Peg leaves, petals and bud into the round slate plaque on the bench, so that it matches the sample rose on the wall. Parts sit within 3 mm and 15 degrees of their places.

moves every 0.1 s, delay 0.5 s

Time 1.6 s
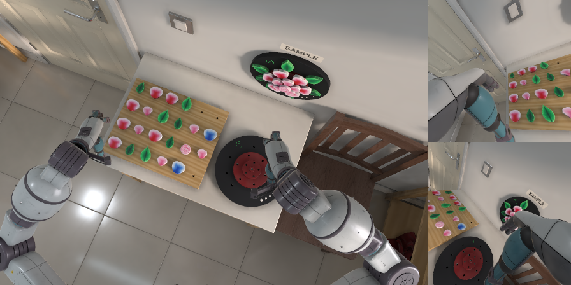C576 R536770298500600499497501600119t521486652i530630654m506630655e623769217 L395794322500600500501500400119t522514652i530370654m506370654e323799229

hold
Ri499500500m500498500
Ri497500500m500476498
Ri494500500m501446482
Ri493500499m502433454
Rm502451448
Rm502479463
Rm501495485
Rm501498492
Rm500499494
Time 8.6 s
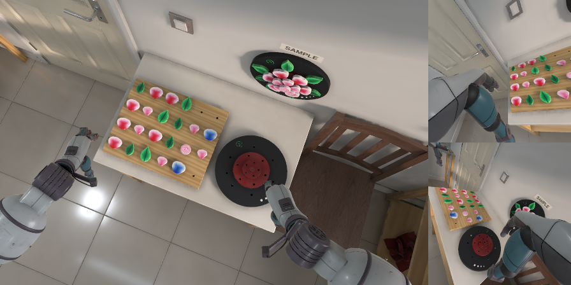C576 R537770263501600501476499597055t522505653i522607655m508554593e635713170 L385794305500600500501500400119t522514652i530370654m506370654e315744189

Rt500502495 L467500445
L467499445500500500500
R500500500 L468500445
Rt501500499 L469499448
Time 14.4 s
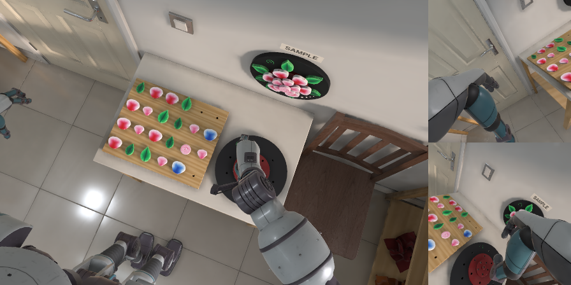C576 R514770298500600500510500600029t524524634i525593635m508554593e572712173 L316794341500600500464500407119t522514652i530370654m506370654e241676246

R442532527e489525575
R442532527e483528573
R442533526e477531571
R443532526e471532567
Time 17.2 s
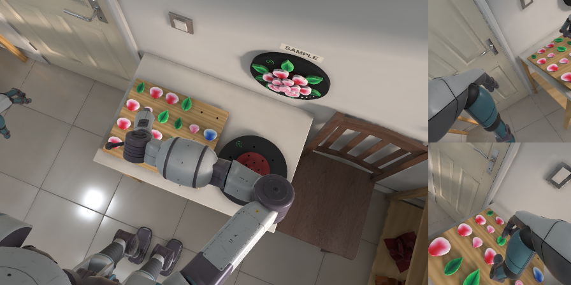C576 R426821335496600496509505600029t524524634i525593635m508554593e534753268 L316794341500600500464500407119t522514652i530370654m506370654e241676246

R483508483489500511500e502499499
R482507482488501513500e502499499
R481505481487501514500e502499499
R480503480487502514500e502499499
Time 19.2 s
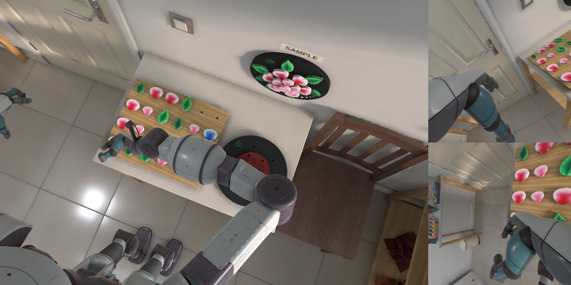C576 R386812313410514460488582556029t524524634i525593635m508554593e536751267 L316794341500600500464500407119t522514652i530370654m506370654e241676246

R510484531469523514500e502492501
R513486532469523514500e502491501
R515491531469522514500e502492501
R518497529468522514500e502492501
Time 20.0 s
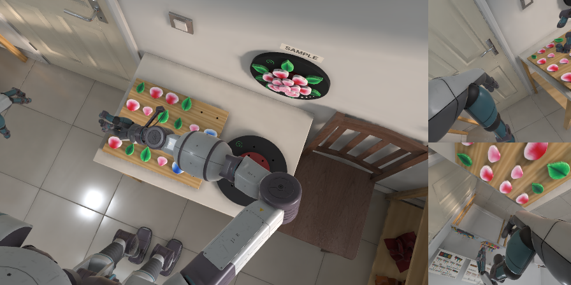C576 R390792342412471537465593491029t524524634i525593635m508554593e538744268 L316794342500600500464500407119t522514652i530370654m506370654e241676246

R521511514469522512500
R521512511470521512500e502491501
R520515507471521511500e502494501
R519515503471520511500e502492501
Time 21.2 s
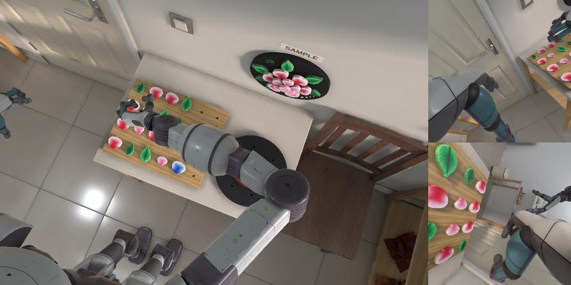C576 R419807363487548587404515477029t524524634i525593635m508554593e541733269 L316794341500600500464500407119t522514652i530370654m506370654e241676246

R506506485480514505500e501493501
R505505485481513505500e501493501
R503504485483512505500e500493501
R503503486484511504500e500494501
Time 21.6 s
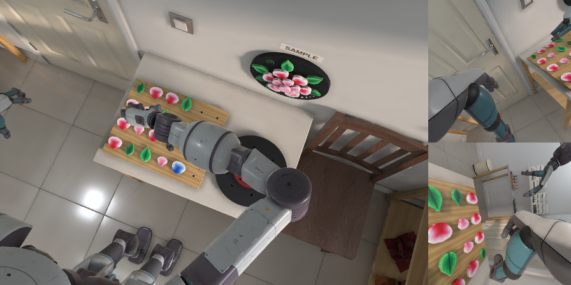C576 R424813358498573568400500497029t524524634i525593635m508554593e541730269 L315794341500600500464500407119t522514652i530370654m506370654e241676246

R502502487485510504500e500495501
R501502488486509503500
R501500489488507503500
R501499490490506502500
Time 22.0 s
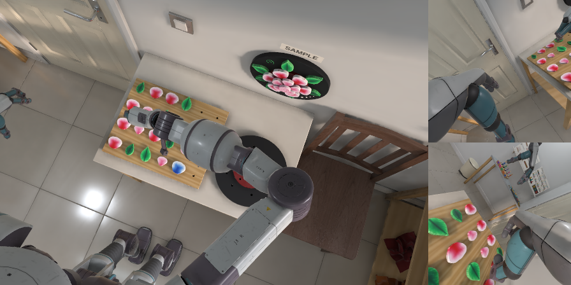C576 R428818349503592539403494523029t524524634i525593635m508554593e542728269 L316794341500600500464500407119t522514652i530370654m506370654e241676246

R501500492492506502500
R500500493493505502500e500496501
R500500494494504501500
R500499497496502500500
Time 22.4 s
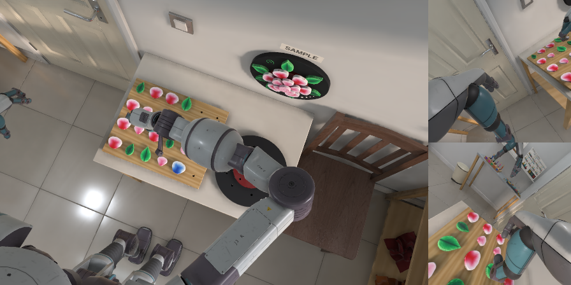C576 R429819343503598517408496539029t524524634i525593635m508554593e542726269 L316794341500600500464500407119t522514652i530370654m506370654e241676246

R499500498497501500500
hold
hold
R501498502
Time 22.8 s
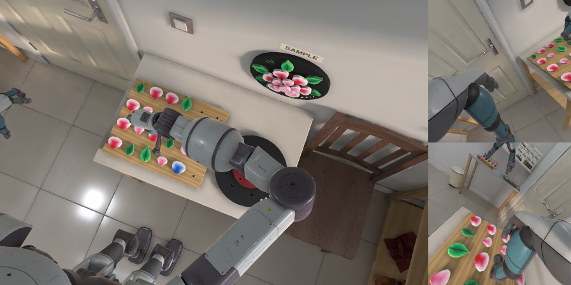C576 R429819338500600504412498547029t524524634i525593635m508554593e543725269 L316794341500600500464500407119t522514652i530370654m506370654e241676246

R503499505
R507511515
R510525525
R512534532500500501500
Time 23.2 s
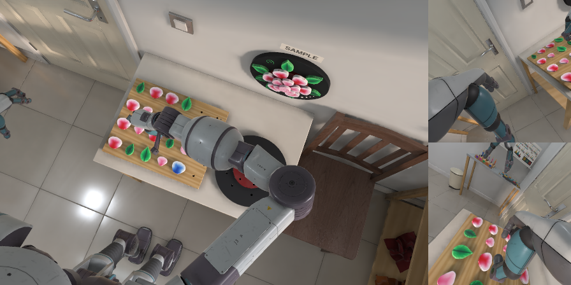C576 R429819337500600500413500549029t524524634i525593635m508554593e542724270 L316794341500600500464500407119t522514652i530370654m506370654e241676246

R513534534
R513530529501501500500e488518508
R510524523e489514507
R506517514
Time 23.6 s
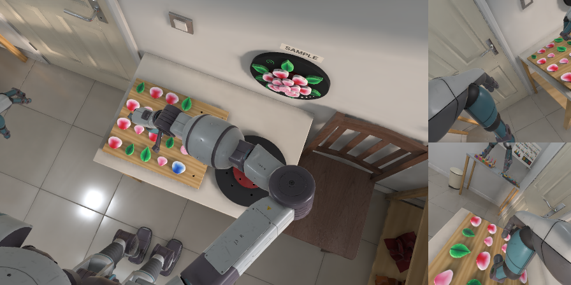C576 R430819339500600500413500549029t524524634i525593635m508554593e541725270 L316794341500600500464500407119t522514652i530370654m506370654e241676246

R502512506
R501506502
hold
hold
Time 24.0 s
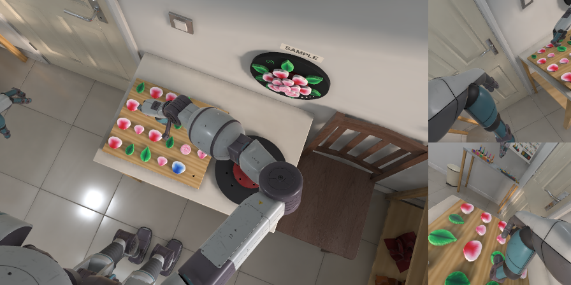C576 R435834353499600499413500550029t524524634i525593635m508554593e536734274 L316794342500600500464500407119t522514652i530370654m506370654e241676246

hold
hold
R502507499499499500500t500501500i500498500
R504515498498498500500
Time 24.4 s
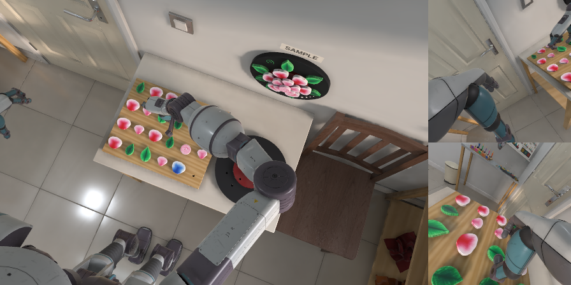C576 R437839357500600500413500550029t524524634i525593635m508554593e534738275 L315794341500600500464500407119t522514652i530370654m506370654e241676246

R503518498t501505499i501494498m500500497
R501514500t500502499i500499500m500501500
R500508500t500505499i500497500m500500499
R499505500t500499500i500501501m500500501
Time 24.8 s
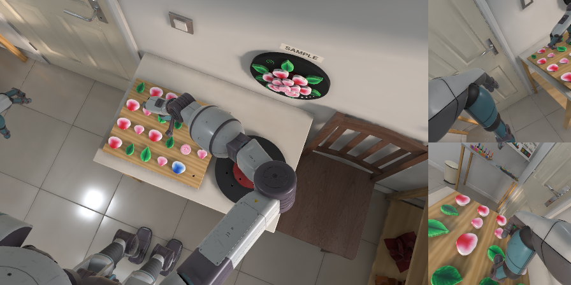C576 R437839357500600500413500550029t524524634i525593635m508554593e534737275 L316794341500600500464500407119t522514652i530370654m506370654e241676246

R500502500
R500501500m500500501
Ri500501500
hold
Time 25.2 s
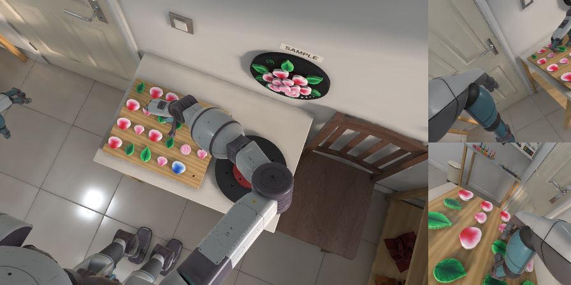C576 R438846357500600498412500548023t524527633i525588634m508554592e533742274 L316794342500600500464500407119t522514652i530370654m506370654e241676246

Rt500501500i500499500
Rt500505500i500495500
hold
Ri501495500
Rt500498500i500499500
Rt500501499i500497499m500500499
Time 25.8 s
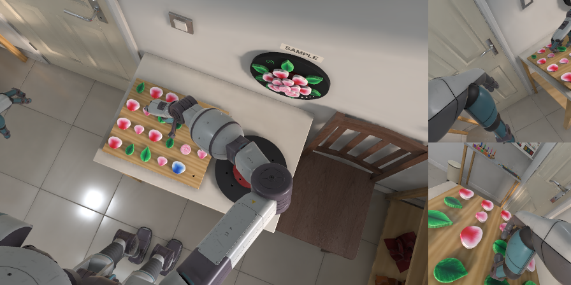C576 R438847357500600499412500548025t524527633i525590635m508554593e532743274 L316794341500600500464500407119t522514652i530370654m506370654e241676246

Rt500504498i500495498m500499496
Rt500506498i501494498
R500499500m500500496
R500497500t500507498i501492497m500500496
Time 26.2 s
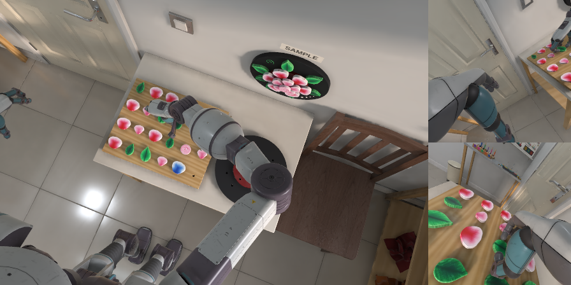C576 R438847357500600499412500548020t524530633i525586635m508554593e532743274 L316794341500600500464500407119t522514652i530370654m506370654e241676246

R500493500m500500496e501492502
R500486500m500500496
R501481500m500500496
R507479496500501500500
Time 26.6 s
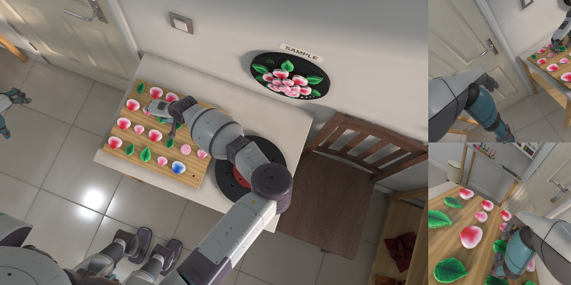C576 R438847357500600499412500548020t524530633i525586635m508554589e532743274 L316794341500600500464500407119t522514652i530370654m506370654e241676246

R517476493500503500500m501500496
R535478487500505500500e527480477
R551484481500508500500e535481466
R559492477500509500500i501492498m500502498e537487457
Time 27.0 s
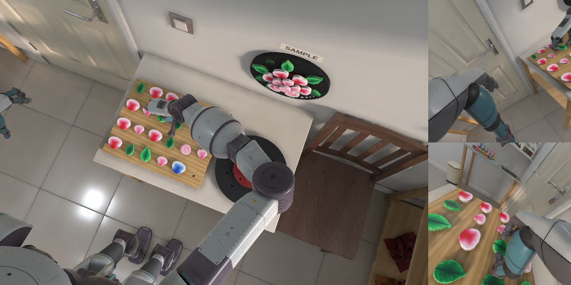C576 R438843357500600499413500548020t524530634i525585635m508554584e533740275 L316794342500600500464500407119t522514652i530370654m506370654e241676246

R561498475499509501500e534492454
R562499476499510500500e531492453
R562500476500510500500e528492452
R561501476500509500500e525493452
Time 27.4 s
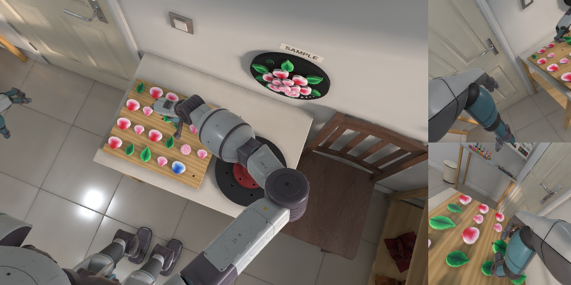C576 R448833353500600500415500553020t524530634i525585635m509554580e541733269 L315794342500600500464500407119t522514652i530370654m506370654e241676246

R562500477500509500500e522493453
R562501476499510500500e519494453
R562501476499510499500e516495454
R562499477500510499500e513494454
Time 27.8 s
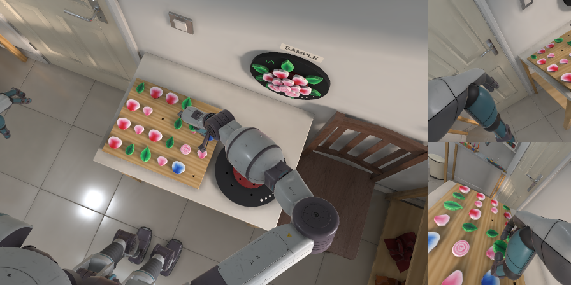C576 R472832344500600499423500564021t524530634i525585636m509556579e556728249 L316794341500600500464500407119t522514652i530370654m506370654e241676246

R561501475500509500500e511495456
R561500476500510500500e509495458
R561501476499510499500e506496461
R560502477500509499500e504497465
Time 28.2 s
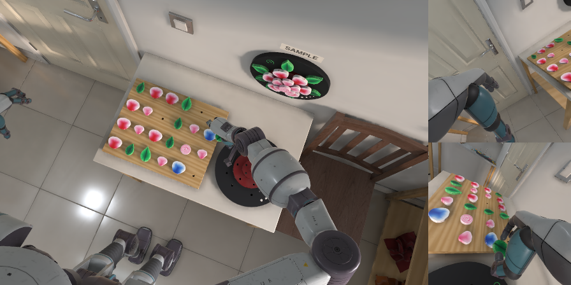C576 R501832332499600500435500576021t524530634i525585636m509556579e566726229 L316794341500600500464500407119t522514652i530370654m506370654e241676246

R557507479500509500500e503499470
R545516481499507500500e501504481
R534519487500505499500e500506489
R519517494500503499500
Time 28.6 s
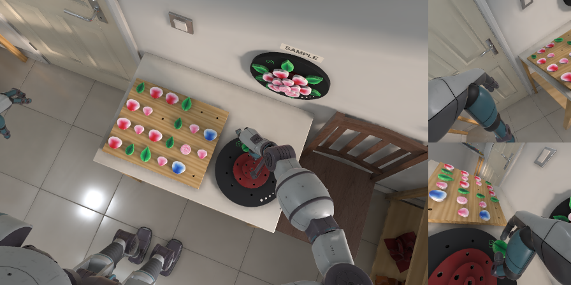C576 R528832322499600500446500584021t524530634i525585636m509556579e571724209 L316794341500600500464500407119t522514652i530370654m506370654e241676246

R507516497
R501507501
hold
hold
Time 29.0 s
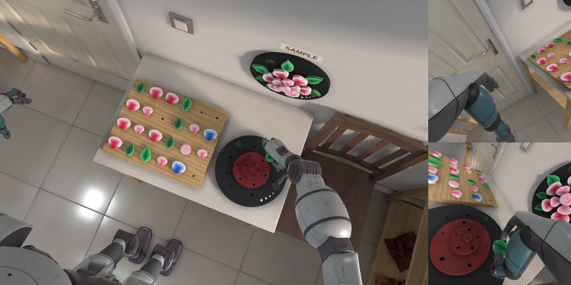C576 R548836314499600500456500590021t524530634i525585636m509556579e572724197 L316794341500600500464500407119t522514652i530370654m506370654e241676246

hold
hold
R499502501
R499504501500499501500
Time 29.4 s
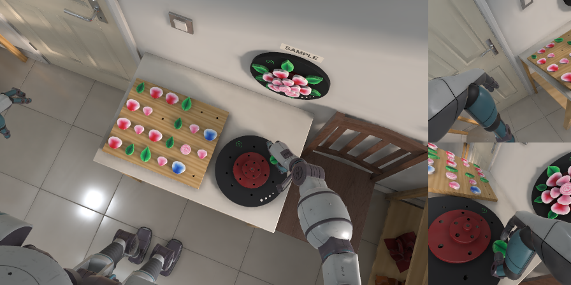C576 R553842313500600500458500591021t524530634i525585636m509556578e572726196 L316794342500600500464500407119t522514652i530370654m506370654e241676246

R498505501
R498504500
R499504500
R500505500
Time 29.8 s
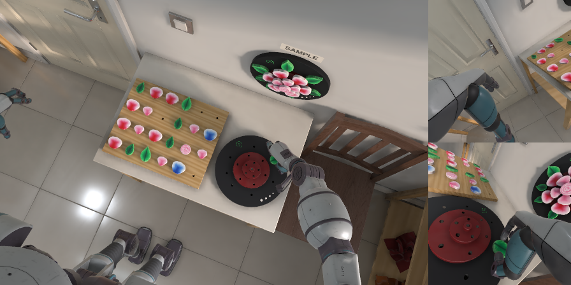C576 R553842313500600500458500591021t524530634i525585636m509556578e572726196 L316794341500600500464500407119t522514652i530370654m506370654e241676246

R499505500
R499505500
R500504500
R500504500
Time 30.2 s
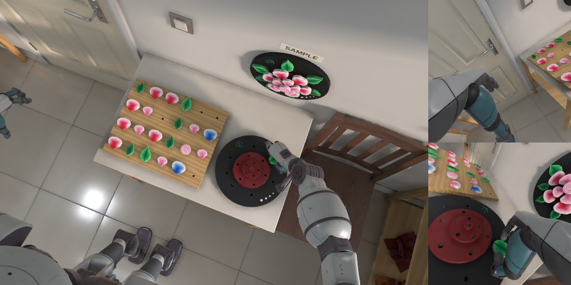C576 R552844313499600500457500590021t524530634i525585636m509556578e572727197 L316794341500600500464500407119t522514652i530370654m506370654e241676246

hold
hold
hold
Rt500503499i501496498
